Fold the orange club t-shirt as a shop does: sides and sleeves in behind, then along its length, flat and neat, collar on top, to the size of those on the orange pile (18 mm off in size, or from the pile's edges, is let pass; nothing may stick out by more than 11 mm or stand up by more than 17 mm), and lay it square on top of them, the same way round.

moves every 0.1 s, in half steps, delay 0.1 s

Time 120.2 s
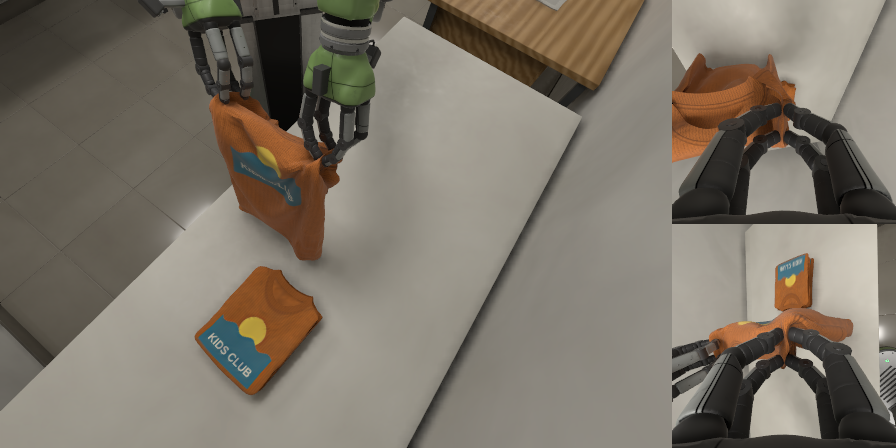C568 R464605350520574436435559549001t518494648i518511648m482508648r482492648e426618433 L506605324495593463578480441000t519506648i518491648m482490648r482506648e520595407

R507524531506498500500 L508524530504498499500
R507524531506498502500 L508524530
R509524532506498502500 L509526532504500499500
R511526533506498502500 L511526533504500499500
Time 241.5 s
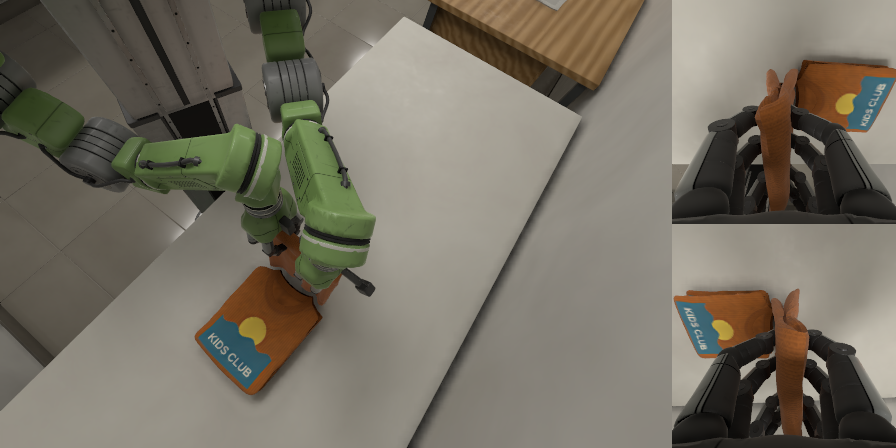C568 R482648301506600496563500578003t518493646i518513647m482511647r482492647e413619326 L503648285494600505437500422003t519503646i518484646m482485647r482504647e489606355

hold
hold
hold
hold
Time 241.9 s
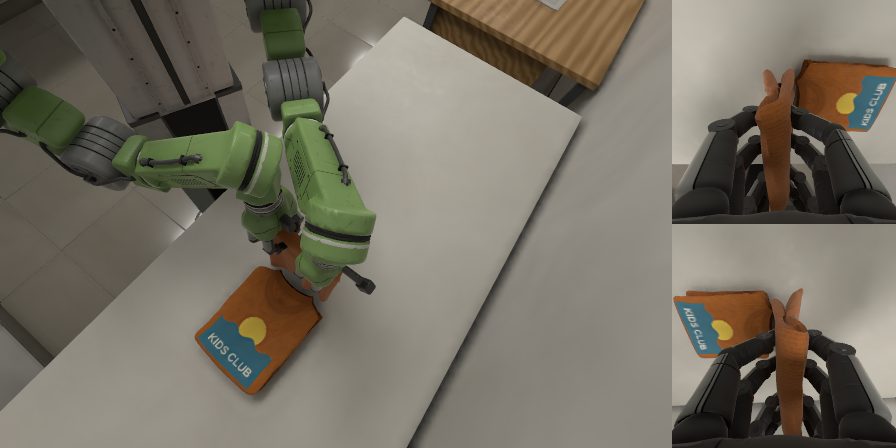C568 R483648302506600495563500578003t518493646i518513647m482511647r482492647e413619326 L503648286494600505437500422003t519503646i518484646m482485647r482504647e489606355

hold
hold
hold
hold
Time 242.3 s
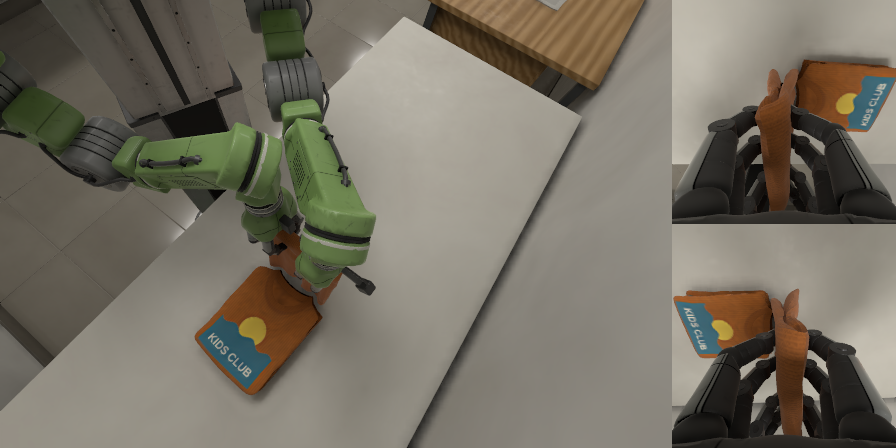C568 R483648302506600495563500578003t518493646i518513647m482511647r482492647e413619326 L503648286494600505437500422003t519503646i518484646m482485647r482504647e489606355

hold
hold
hold
hold
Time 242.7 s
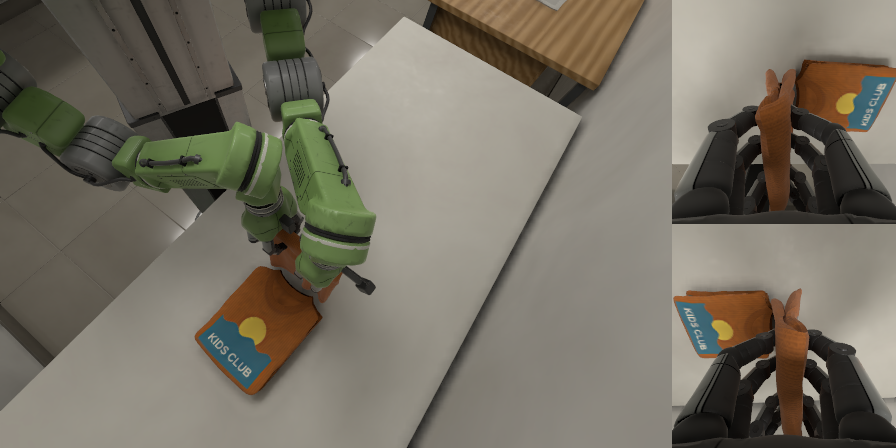C568 R483648301506600495563500578003t518493646i518513647m482511647r482492647e413619326 L503648286494600505437500422003t519503646i518484646m482485647r482504647e489606355

hold
hold
hold
hold
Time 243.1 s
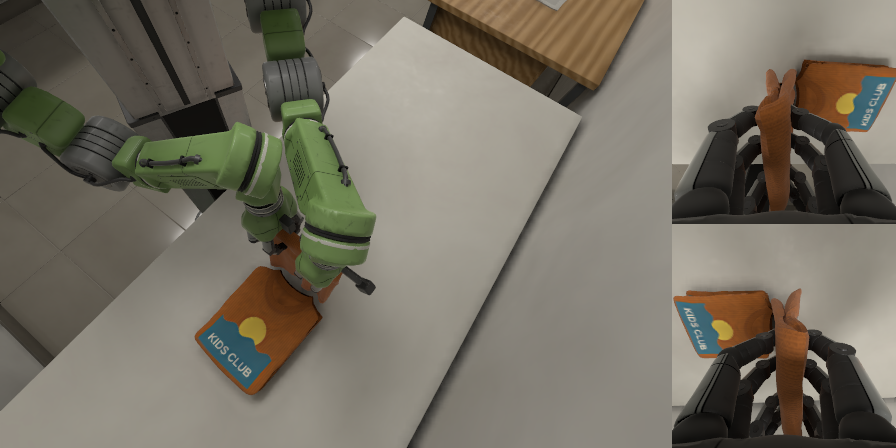C568 R483648302506600495563500578003t518493646i518513647m482511647r482492647e413619326 L503648286494600505437500422003t519503646i518484646m482485647r482504647e489606355

hold
hold
hold
hold
hold
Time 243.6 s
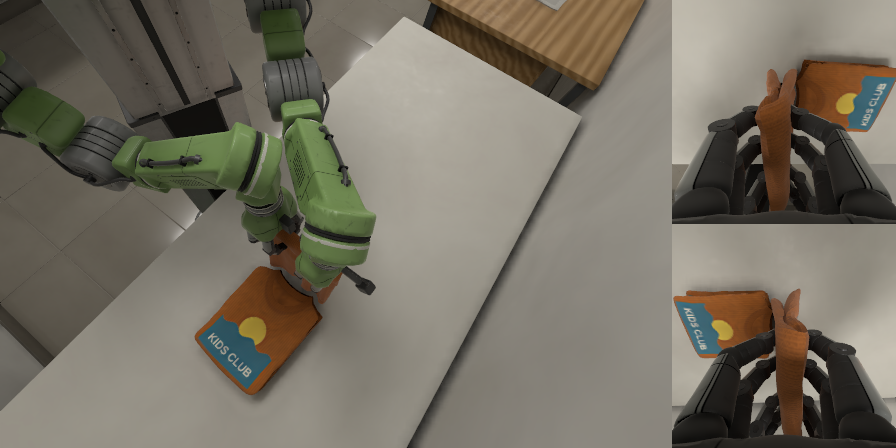C568 R483648302506600495563500578003t518493646i518513647m482511647r482492647e413619326 L503648286494600505437500422003t519503646i518484646m482485647r482504647e489606355

hold
hold
R499502497 L499502497
R498506495 L498506492
R498508492501500498500 L497510489501502498500
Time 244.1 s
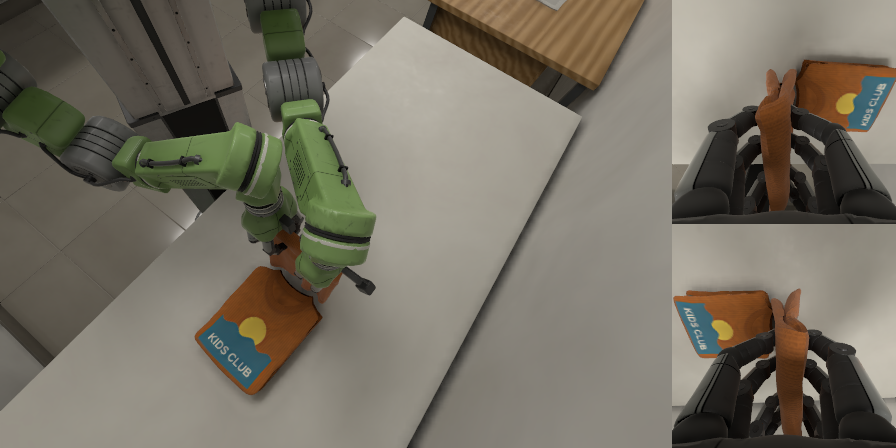C568 R483649301506600496563500578003t518493646i518513647m482511647r482492647e413619326 L503649285494600505437500422003t519503646i518484646m482485647r482504647e489607354

R499510490 L497508489
R497508489502500497500 L494508490
R492506489 L492506489501500498500
R488504489502502497500 L491504488
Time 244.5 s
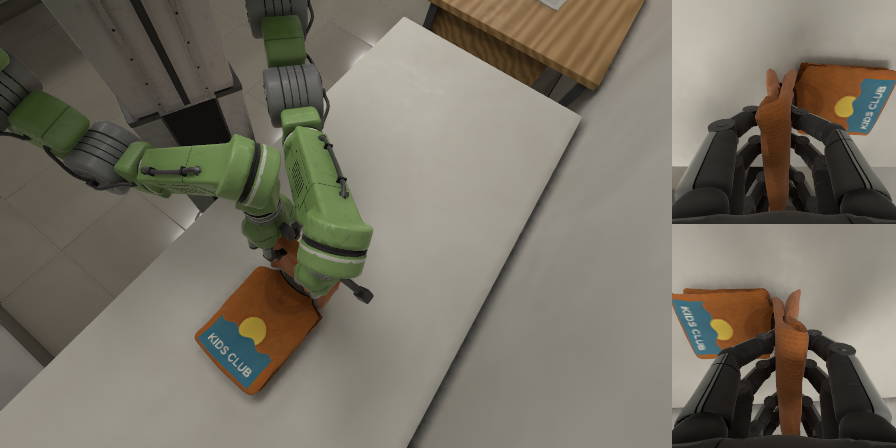C568 R482651299507600497563498578003t518494646i518513647m482511647r482492647e412621325 L502651282495600506437501423003t519503646i518484646m482485647r482504647e489608351

R487504486 L489502487502502497500
R488504484502500497500 L485504485504502497500
R486504483504500497500 L485504482504500497500
R486504483504500497500 L486504481502500497500
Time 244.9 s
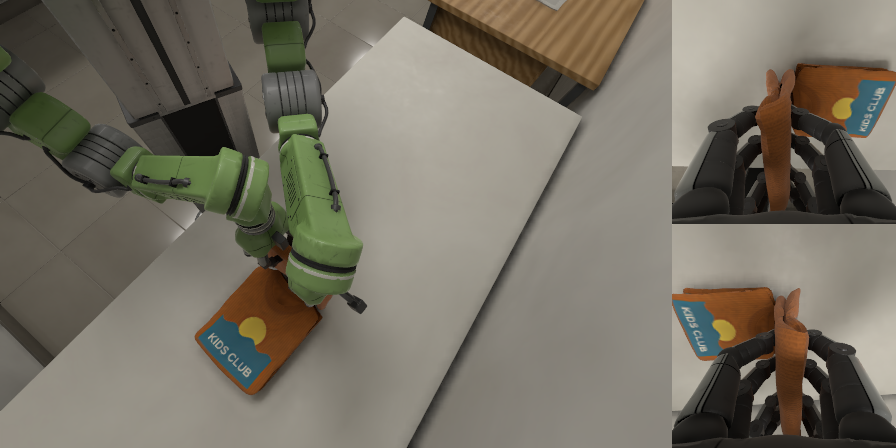C568 R480652295510600498563495578003t518494646i518513647m482511647r482492647e411623325 L500652279497600509436505423003t519503646i518484646m482485647r482504647e488607347

R485506482 L485504482502502497500
R485506482502500497500 L484504484504502497500
R484506484504500497500 L484506484504500497500
R484506484504500497500 L485506482502500497500
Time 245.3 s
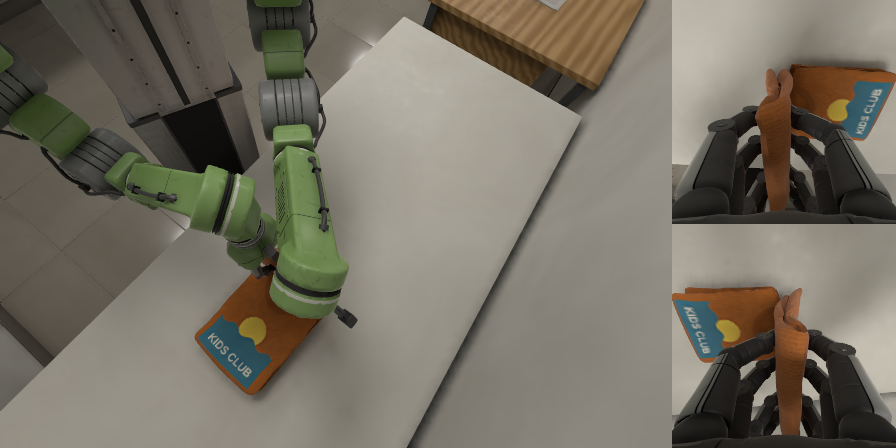C568 R477653291511599501563492577003t518494646i518513647m482511647r482493647e409624324 L497653275499599511436508424003t519503646i518484646m482485647r482504646e487607342

R482508483504500497500t500525484 L485506482502500497500
R483508481505500496500 L484508484504502497500
R483508481 L482508483504502497500
R484508484504500497500 L482508483504500497500
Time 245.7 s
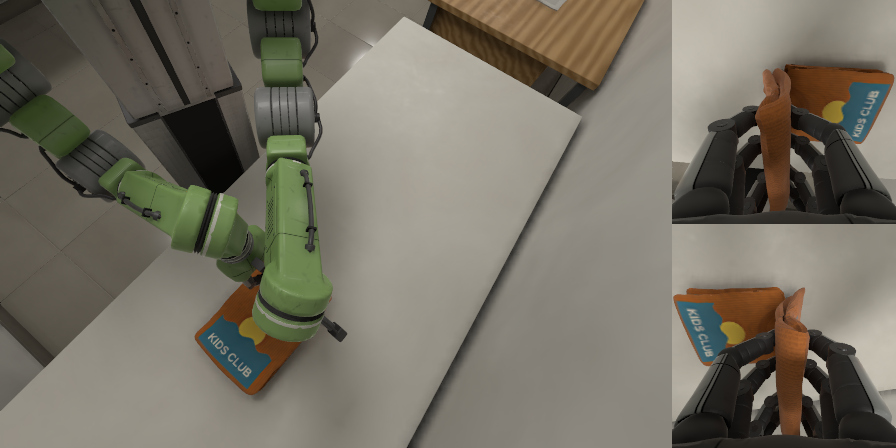C568 R474655287514599504563488577003t518494646i518513647m482511647r482493647e407626324 L494655271501599514436512424003t519503646i518484646m482485647r482504646e486606337

R485508487505500496500 L484508484503500495500
R485508485 L485508485503500495500
R485510485502500497500 L485508485504502497500
R485512485504500497500 L485510485504502497500
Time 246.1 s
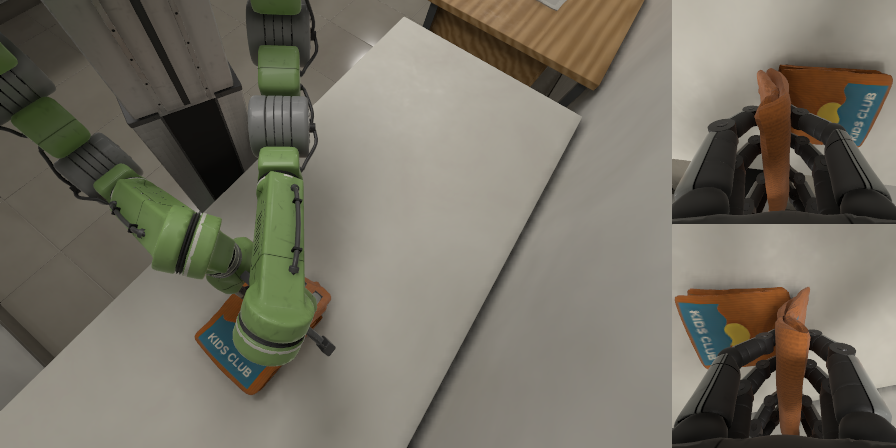C568 R471657284516598507562485577003t518494646i518513647m482511647r482493647e406627324 L491657267504598517436516425003t519503646i518484646m482485647r482504646e484605332

R485512485504500497500 L485512487
R485512485504500497500 L486512488502500497500
R486512488504500497500 L487512486502500497500
R488512489504500497500 L488512489502500497500
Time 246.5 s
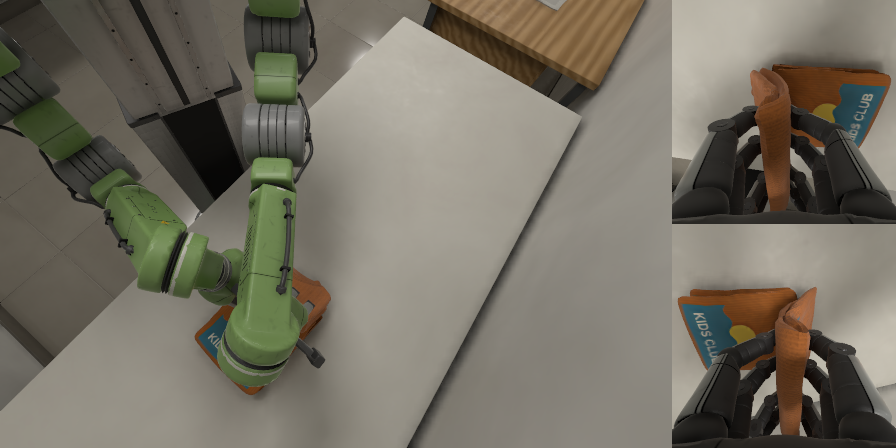C568 R468660280518598510562481576003t518494646i518513647m482511647r482493647e405628323 L488660264507598520436519426003t519503646i518484646m482485647r482504646e483605328

R488514489502500497500 L488512489503502499500
R490512490 L488512489503502499500
R490512490501500498500 L490510490502500497500
R490510490504500497500 L491510492502500497500
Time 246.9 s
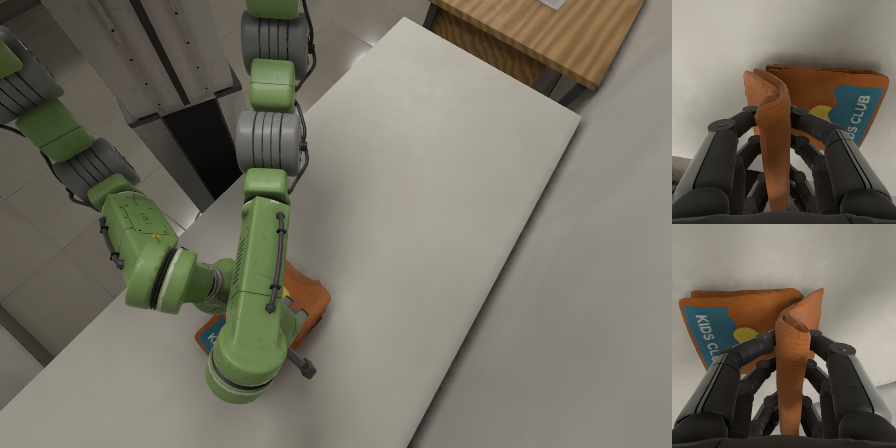C568 R466663277520597511561478576003t518494646i518513647m482511647r482493647e404629323 L485663261508597522436522426003t519503646i518484646m482485647r482504646e481605324

R491510492 L491510492
R492510493501500498500 L492510493501500498500
R492510493501500498500 L492508493501500498500
R493508496501500498500 L494508494501500498500
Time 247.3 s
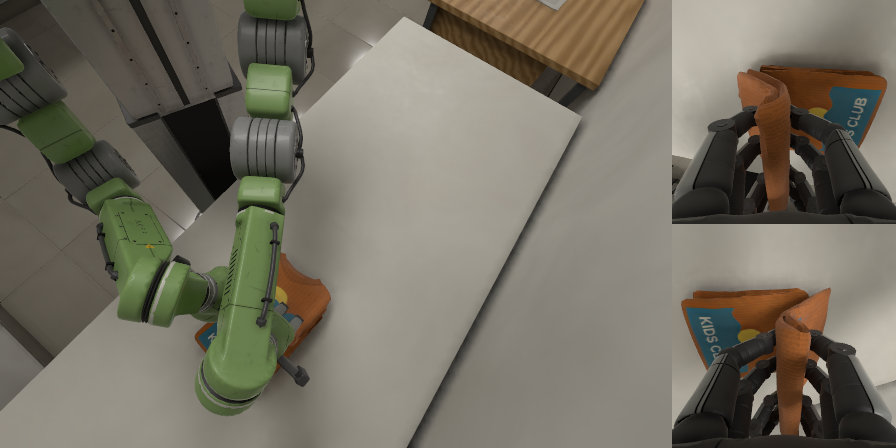C568 R464665275522597513561476576003t518494646i518513647m482511647r482493647e404630323 L483665259510597523437524427003t519503646i518484646m482485647r482504646e480604321

R495506497503500499500 L495506497501500498500
R497504498 L496502500
hold
hold
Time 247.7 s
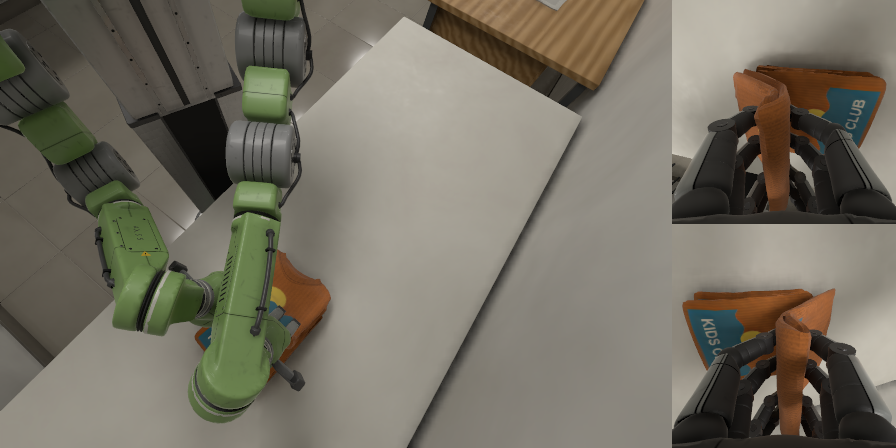C568 R463667274522596515560474575003t518494646i518513647m482511647r482493647e404630323 L482667258511596524437526427003t519503646i518484646m482485647r482504646e480604320

L501498503
hold
hold
R501498503
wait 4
R503498504 L503498504
R503498506 L503498506 B501498500
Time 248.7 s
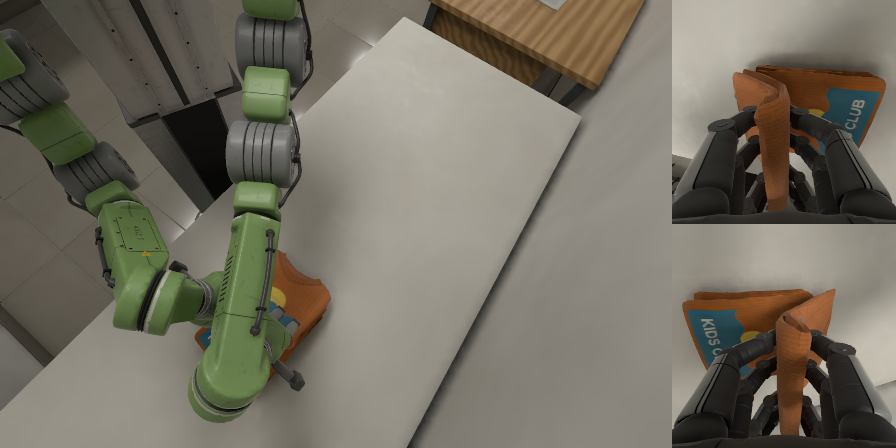C568 R463667274522596515561475575003t518494646i518513647m482511647r482493647e404630323 L482667258511596524437525427003t519503646i518484646m482485647r482504646e480604320

R507498508 L506498510 B502496500
R508500511 L507500513 B502494500
R508500514 L508500514503500499500 B503493500
R509500517501500498500 L509498517 B504491500
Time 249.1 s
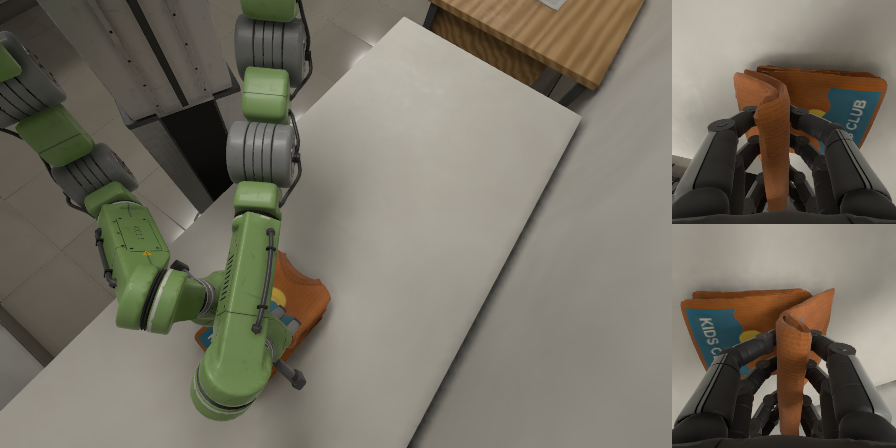C568 R463667275522596515561475575003t518494646i518513647m482511647r482493647e402631321 L483667258511596524437525427003t519503646i518484646m482485647r482504646e479605320

R512498520 L513498521 B505489500
R515498522 L515498522 B505488500
R518498526 L517500523 B506487500
R519500527 L519500527 B506486500
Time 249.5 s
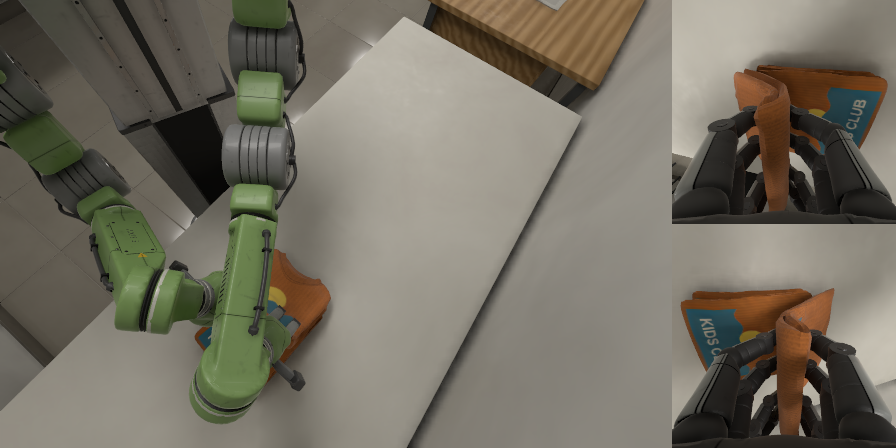C568 R463667274522596515560474575003t518494646i518513647m482511647r482493647e399631318 L483667258511596525437526427003t519503646i518484646m482485647r482504646e477607320

R519500527 L520498530 B506485500
R518498526 L518498529 B506485500
R518498529 L519498527 B506485500
R518498529 L519500527 B506485500
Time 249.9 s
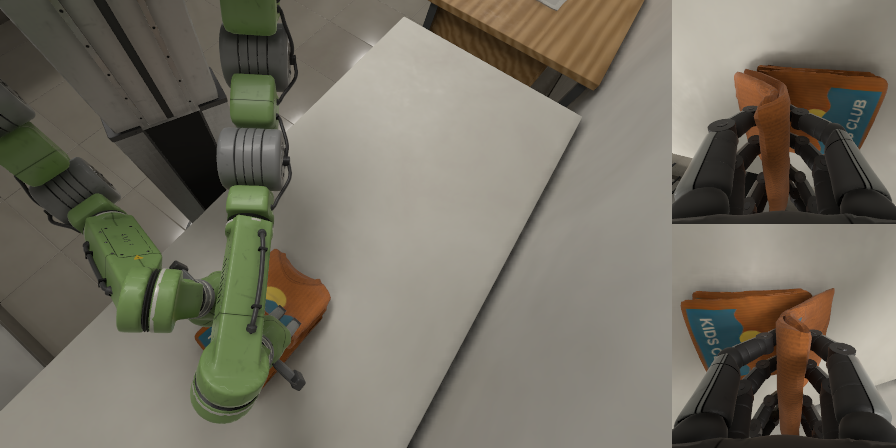C568 R463667274522596515560474575003t518494646i518513647m482511647r482493647e395632314 L483667258511596525437526427003t519503646i518484646m482485647r482504646e475608320

R519498527 L519500527 B506486500
R518500526 L518498526 B506487500
R518500526 L518498526 B506487500
R517498523 L517498523 B505488500
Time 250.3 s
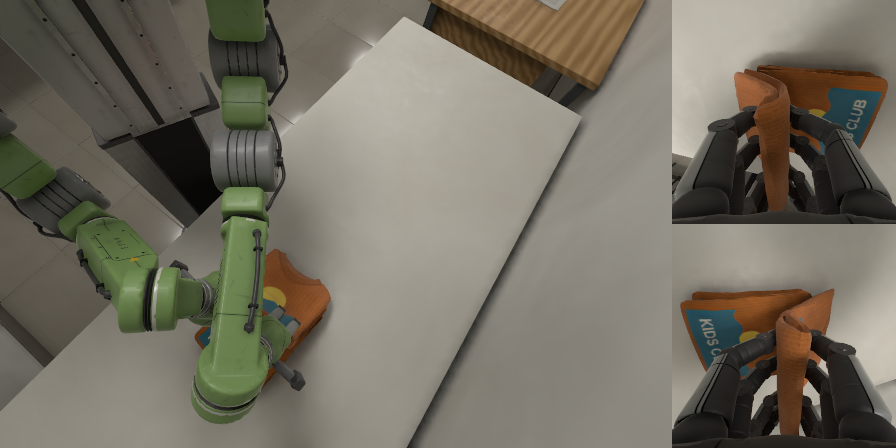C568 R463667275522596515560474575003t518494646i518513647m482511647r482493647e391633309 L483667258511596525437526427003t519503646i518484646m482485647r482504646e472609320

R513498518 L513500518 B505490500
R509498517 L511500518 B504491500
R510498515 L510498515 B503492500
R508500511 L507498513 B502494500
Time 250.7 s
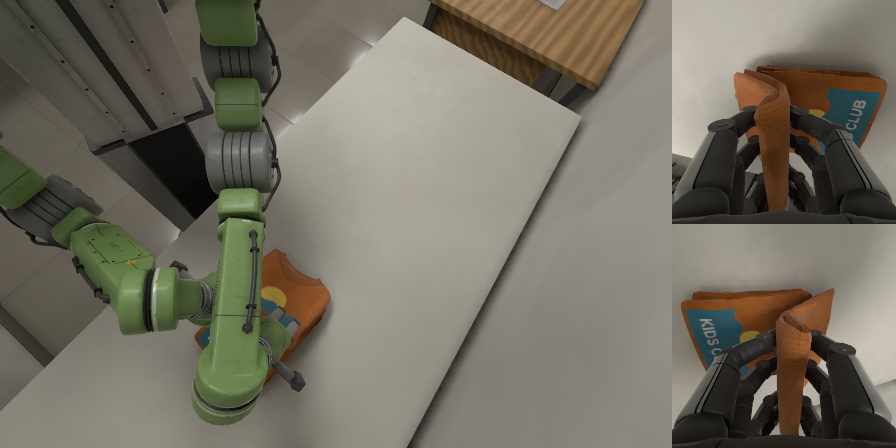C568 R463667274522596515560474575003t518494646i518513647m482511647r482493647e389633306 L483667258511596525437526427003t519503646i518484646m482485647r482504646e470610319

R504498509 L504498509
B501499500
hold
L501498503
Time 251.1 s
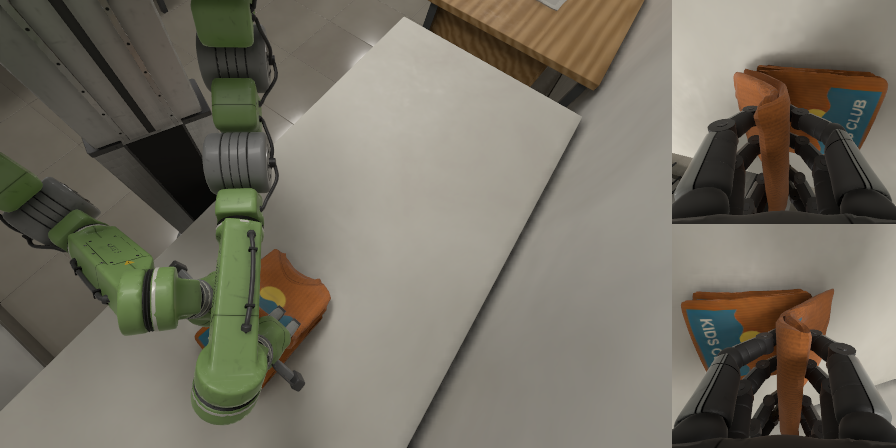C568 R463667274523596515560474575003t518494646i518513647m482511647r482493647e389633305 L483667258511596525437526427003t519503646i518484646m482485647r482504646e470610319

hold
R499500502
hold
hold
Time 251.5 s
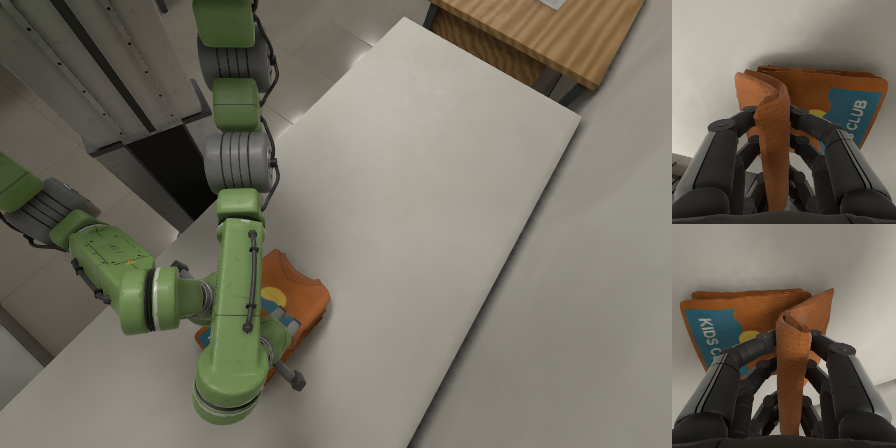C568 R463667274522596515560474575003t518494646i518513647m482511647r482493647e389633305 L483667258511596525437526427003t519503646i518484646m482485647r482504646e470610319

hold
hold
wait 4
R497502498e502512497 L498502499
R493506496501500498500e501512498 L496506495501502498500
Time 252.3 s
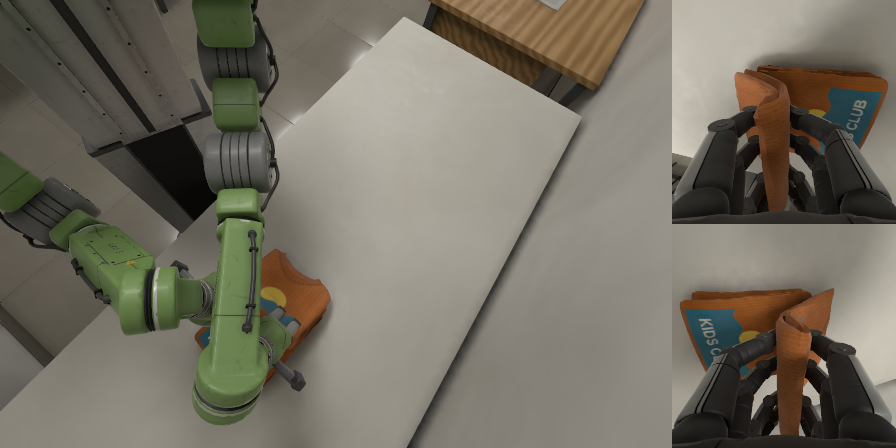C568 R463667274523596515560474575003t518494646i518513647m482511647r482493647e389634305 L483667258511596525437526427003t519503646i518484646m482485647r482504646e470610319

R492510493 L492510493
R491510492503500499500 L491510492503500499500
R489514491504500497500 L491512492504500497500
R489516491 L490514490
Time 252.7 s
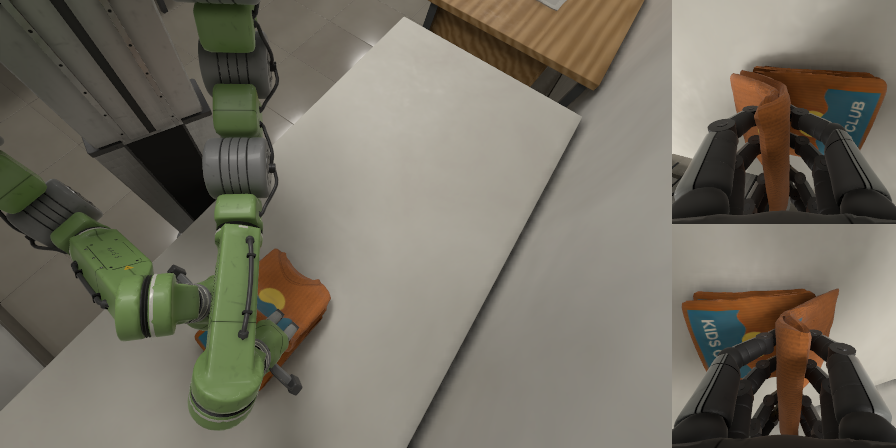C568 R462669273523596517560472575003t518494646i518513647m482511647r482493647e388635305 L481669256512596527437528428003t519503646i518484646m482485647r482504646e469611316

R490516490502500497500 L490514490502500497500
R490516490504500497500 L490514490502500497500
R490516490505500496500 L488516489504500497500
R488516489505500496500 L488518489504502497500
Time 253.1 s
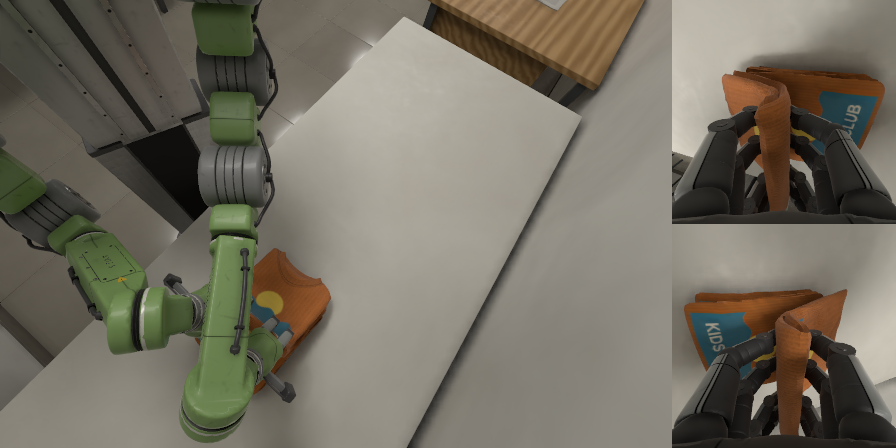C568 R459673270525595519559469574003t518494646i518513647m482512647r482493647e387636306 L479673254514595529437531428003t519503646i518484646m482485647r482504646e468612312

R486518488504500497500 L488518489503502495500
R488518489504500497500 L488518489503500495500
R488518489503500495500 L488516489504500497500
R488518489503500495500 L488516489504500497500
